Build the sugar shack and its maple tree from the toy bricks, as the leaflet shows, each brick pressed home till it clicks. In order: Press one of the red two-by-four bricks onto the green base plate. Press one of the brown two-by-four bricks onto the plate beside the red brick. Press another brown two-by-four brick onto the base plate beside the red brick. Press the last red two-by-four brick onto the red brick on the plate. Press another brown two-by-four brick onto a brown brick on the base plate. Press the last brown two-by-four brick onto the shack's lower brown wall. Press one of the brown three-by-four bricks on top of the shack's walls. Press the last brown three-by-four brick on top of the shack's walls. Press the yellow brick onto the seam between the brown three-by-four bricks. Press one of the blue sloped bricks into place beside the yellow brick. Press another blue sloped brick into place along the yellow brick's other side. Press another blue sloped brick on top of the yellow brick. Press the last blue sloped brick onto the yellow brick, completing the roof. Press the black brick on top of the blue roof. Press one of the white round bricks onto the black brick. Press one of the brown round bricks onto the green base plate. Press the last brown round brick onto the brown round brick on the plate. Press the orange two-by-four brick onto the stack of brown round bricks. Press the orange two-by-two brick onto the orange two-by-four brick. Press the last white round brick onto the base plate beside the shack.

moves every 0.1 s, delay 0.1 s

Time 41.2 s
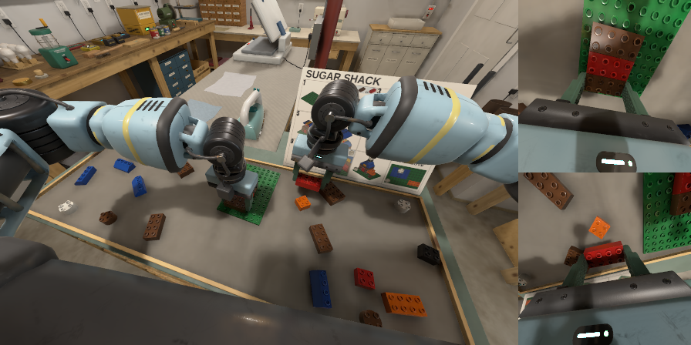C549 R536589325500600500408500538063e599536282 L485601315500600501593500463062e408536310 E510549

hold
hold
L500500500500500500514
hold
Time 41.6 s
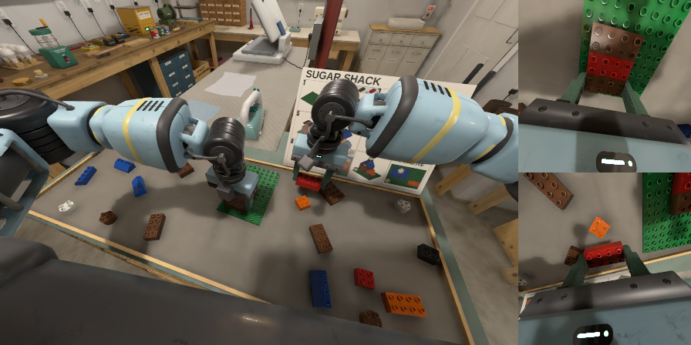C549 R536589325500600500408500538063e599536282 L485601315500600501593500463063e409536310 E510549

hold
hold
L500497500
R498500500 L500485500
R496499500 L498474499500501500507e498484498
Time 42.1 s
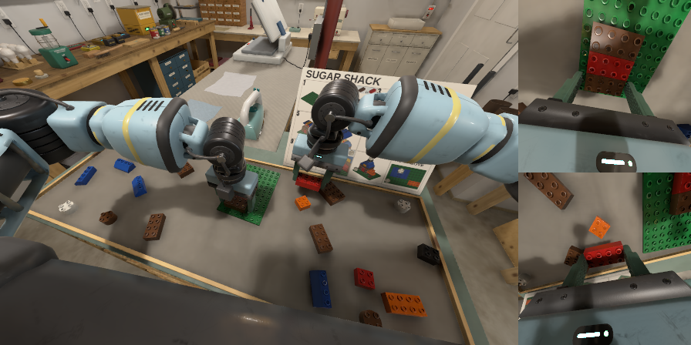C549 R536589325500600500408500538063e599536282 L485601315500600501593500463076e408535310 E510549

R492497499 L489478496500507500500e490487495
R488496499 L479488493500514500500e479494491
R483496499 L467492490499520500500e467496485
R479494499 L460492488499524500500
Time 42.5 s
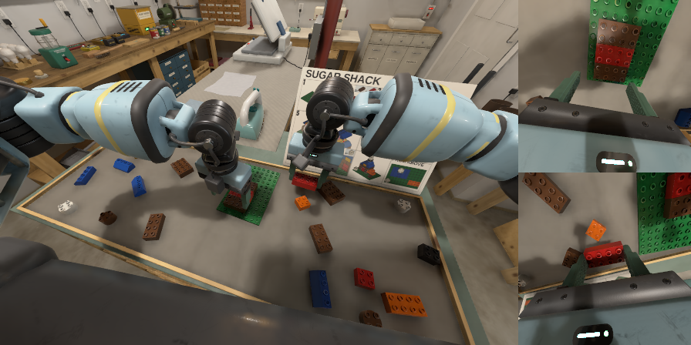C549 R532587325500600500408500538063e596535284 L480592313500600501588500453083e403531308 E510549

R476495499 L457494487500526500500
R472495499 L457495487500527500500
R465496499500499500500e472494509 L458497487499527501500
R460497499 L458500486499526501500
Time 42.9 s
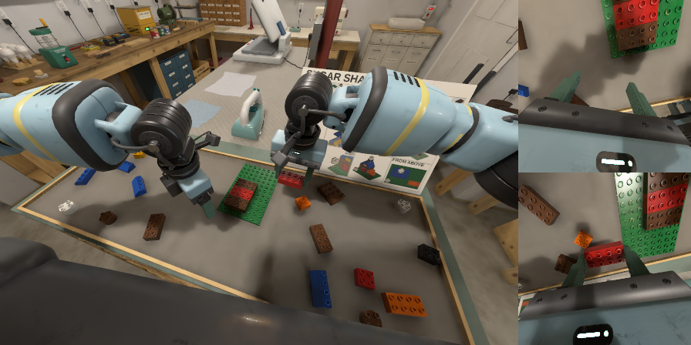C549 R522585324500600500408500538063e588534287 L461589308501600501563500423083e385531297 E510549

R458499498 L457503486500526500500
R457502497 L458504487500526500500
R459504498 L465504489500522500500
R464506498 L472505492499518501500
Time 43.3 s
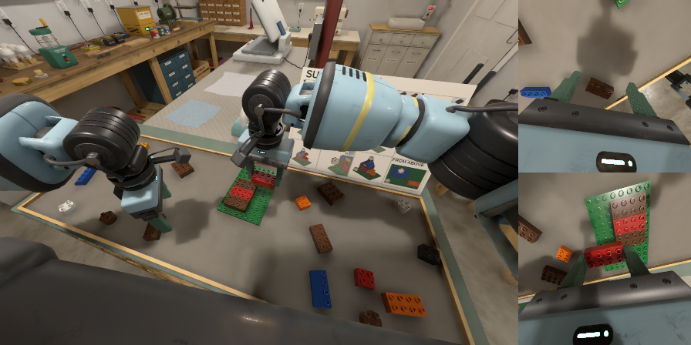C549 R503585324500600500407500537063e572533291 L443590302501600500528500404083e368534281 E510549

R472506499 L482504494499512501500
R481505499 L490503497500507500500
R491505500 L496502499
R498505500
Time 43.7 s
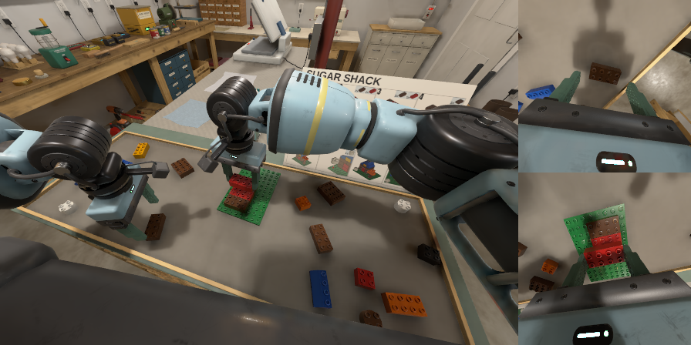C549 R490587324500600500407500537063e560534292 L434592299500600500508500400083e362536271 E510549

R500503500 L500501500
hold
hold
R500500500
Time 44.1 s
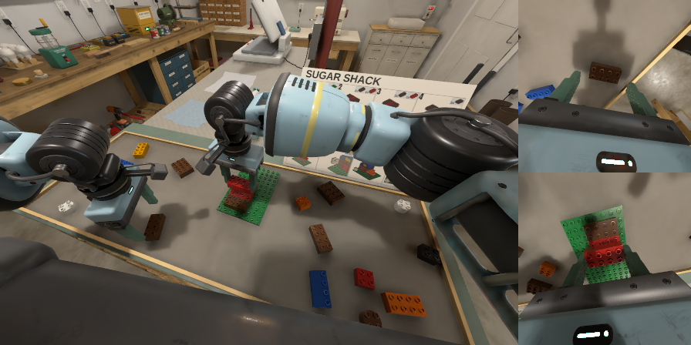C549 R490589324500600500407500537063e559535292 L433592299500600500508500400083e362536270 E510549

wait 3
R500509500 L500511500
R499516500 L500521499
R499515500 L500522499
R500510499 L500517500
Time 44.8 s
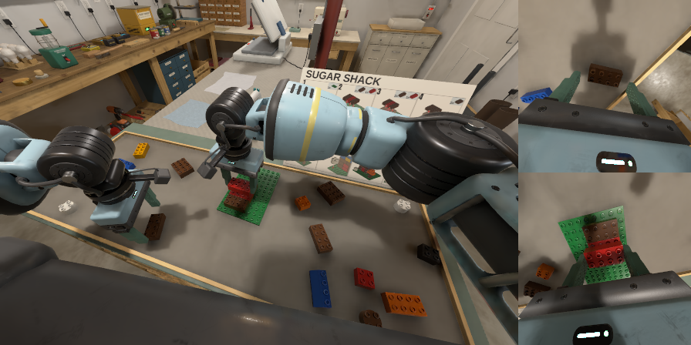C549 R490592324500600500407500538063e559537292 L433597299500600500508500400083e362538270 E510549

R500506499 L500511500
R500503499 L500506499
R501501499
R502501500
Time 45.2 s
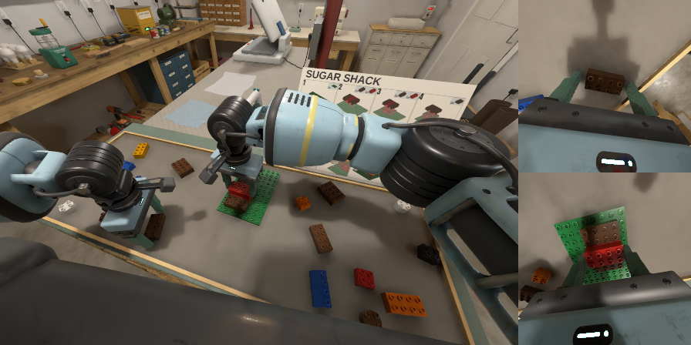C549 R489595324500600500407500538063e559538292 L433602299500600500508500400083e362539271 E510549

R501501501 L500500500
R500501502
R499500502
R498500501
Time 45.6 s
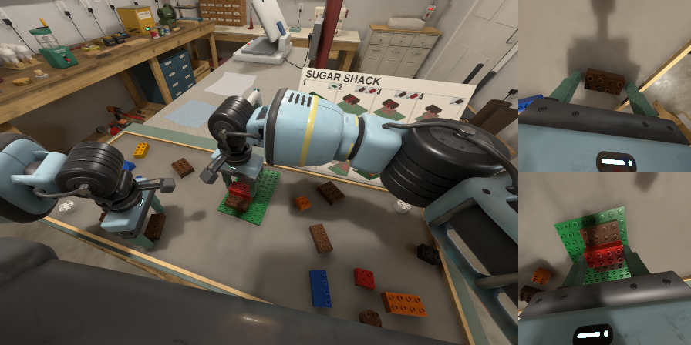C549 R490595324500600500407500538063e559538292 L433602299500600500508500400083e362539271 E510549

R499500499
R500502498
R500507499
R501513500
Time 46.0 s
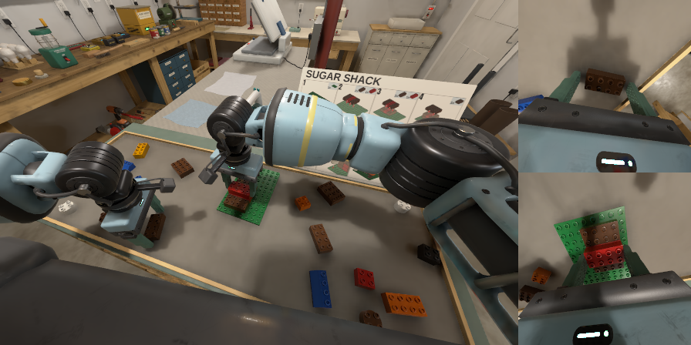C549 R489595324500600500407500538063e559538292 L433602299500600500508500400083e362539271 E510549

R501516501
R501515501
R501515500
R501514500
